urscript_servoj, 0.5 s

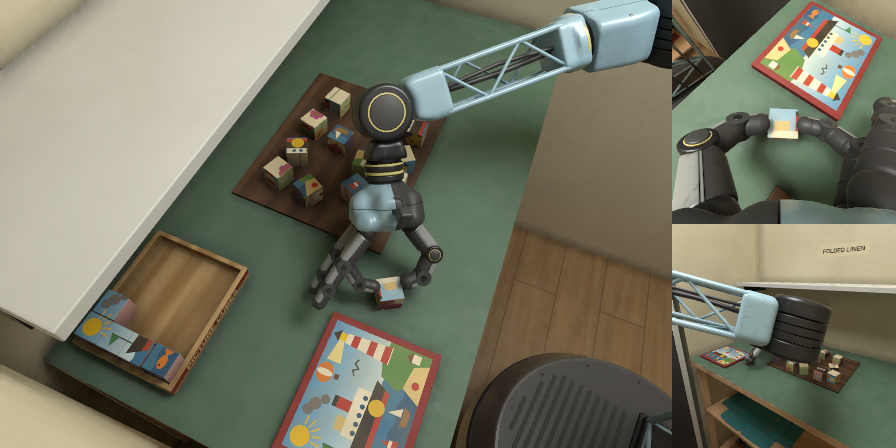R joints 50 104 77 99 -60 75 -1, 583 141 42, -46 53 -71, 73 68 3, 32, tips 0 -29 157, 30 117 163, 0 26 160, -30 119 162. Torso joints 619. Camera 482 459 738, 29 -45 -84, -83 -56 1
servoj([0.8659, 1.8100, 1.3457, 1.7342, -1.0503, 1.3037, -0.0243])
rq_move(201)
set_thumb([0.000, -0.029, 0.157])
set_index([0.030, 0.117, 0.163])
set_middle([0.000, 0.026, 0.160])
set_ring([-0.030, 0.119, 0.162])
set_torso([0.619])

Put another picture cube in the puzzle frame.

servoj([0.8706, 1.7748, 1.3803, 1.7653, -1.0206, 1.2944, 0.0331])
rq_move(207)
set_thumb([0.000, -0.028, 0.157])
set_index([0.030, 0.111, 0.168])
set_middle([0.000, 0.024, 0.159])
set_ring([-0.030, 0.114, 0.165])
set_torso([0.620])
